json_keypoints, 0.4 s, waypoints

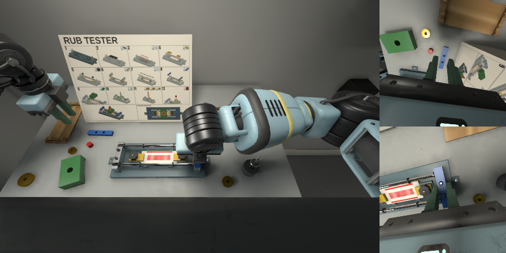R 375 -23 67, 22 0 -98, 1 -100 0, 17. L 471 380 122, 0 1 -100, 100 -2 0, 22. Base. Head 0 56. Camera 167 0 514, 56 0 -83, 0 -100 0
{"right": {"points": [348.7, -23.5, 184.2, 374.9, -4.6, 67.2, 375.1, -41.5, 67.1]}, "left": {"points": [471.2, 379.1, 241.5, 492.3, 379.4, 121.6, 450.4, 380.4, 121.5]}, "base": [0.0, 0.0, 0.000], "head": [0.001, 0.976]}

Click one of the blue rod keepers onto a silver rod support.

{"right": {"points": [350.0, -23.1, 178.5, 375.0, -13.1, 61.1, 375.2, -33.1, 61.1]}, "left": {"points": [472.5, 380.0, 241.6, 493.6, 379.7, 121.6, 451.7, 380.7, 121.5]}, "base": [0.1, 0.7, 0.001], "head": [0.000, 0.975]}
